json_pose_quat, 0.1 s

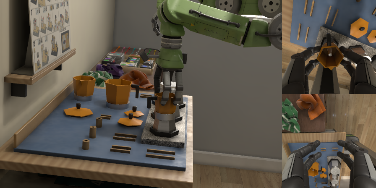R 418 -432 1083, 0 0 -100, -100 -1 0, 45, tips 19 -30 147, 18 31 146, -18 30 147, -18 -30 146. L 375 149 969, -1 0 -100, 34 -94 -1, 46, tips 19 34 146, 18 -28 147, -18 -28 146, -18 35 146. Base. Camera 343 1446 1329, 8 -96 -26, -99 -10 8
{"right": {"position": [0.418, -0.432, 1.083], "rotation": [0.002, -0.711, 0.703, 0.002], "gripper": 0.045, "thumb": [0.019, -0.030, 0.147], "index": [0.018, 0.031, 0.146], "middle": [-0.018, 0.030, 0.147], "ring": [-0.018, -0.030, 0.146]}, "left": {"position": [0.375, 0.149, 0.969], "rotation": [0.003, -0.985, -0.170, 0.003], "gripper": 0.046, "thumb": [0.019, 0.034, 0.146], "index": [0.018, -0.028, 0.147], "middle": [-0.018, -0.028, 0.146], "ring": [-0.018, 0.035, 0.146]}, "base": [0.000, 0.000, 0.000]}

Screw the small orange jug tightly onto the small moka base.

{"right": {"index": [0.018, 0.030, 0.146], "middle": [-0.018, 0.031, 0.147]}, "left": {"position": [0.375, 0.149, 0.977], "rotation": [0.002, -0.985, -0.170, 0.003], "gripper": 0.058, "thumb": [0.019, 0.040, 0.146], "index": [0.018, -0.038, 0.147], "middle": [-0.018, -0.038, 0.146], "ring": [-0.018, 0.041, 0.146]}}
